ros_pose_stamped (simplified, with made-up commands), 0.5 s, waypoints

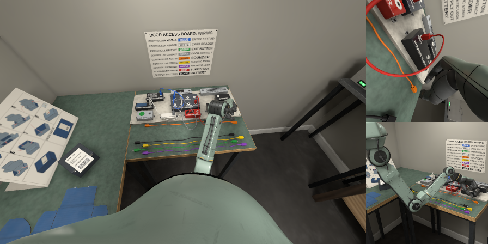R 692 -147 915, 10 -65 -75, 99 17 -2, 12, tips 19 35 149, 21 78 150, 8 53 89, -13 48 80. Base. Head 14 53. Camera 102 17 1568, 58 14 -80, 23 -97 0
pose: {position: {x: 0.6923, y: -0.1474, z: 0.9153}, orientation: {x: 0.602, y: 0.718, z: -0.232, w: 0.263}}
gripper: {position: 0.0118}
thumb: {thumb_x: 0.0195, thumb_y: 0.0346, thumb_z: 0.1485}
index: {index_x: 0.0206, index_y: 0.0781, index_z: 0.1502}
middle: {middle_x: 0.0081, middle_y: 0.0529, middle_z: 0.0894}
ring: {ring_x: -0.0133, ring_y: 0.0485, ring_z: 0.0795}
base: {forward: 0.0000, left: 0.0000, turn_left: 0.000}
head: {pan: 0.236, tilt: 0.926}

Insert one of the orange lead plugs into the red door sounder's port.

pose: {position: {x: 0.6960, y: -0.1526, z: 0.9041}, orientation: {x: 0.646, y: 0.708, z: -0.205, w: 0.199}}
gripper: {position: 0.0114}
thumb: {thumb_x: 0.0190, thumb_y: 0.0341, thumb_z: 0.1483}
index: {index_x: 0.0207, index_y: 0.0778, index_z: 0.1503}
middle: {middle_x: 0.0080, middle_y: 0.0529, middle_z: 0.0892}
ring: {ring_x: -0.0133, ring_y: 0.0485, ring_z: 0.0796}
head: {pan: 0.234, tilt: 0.926}
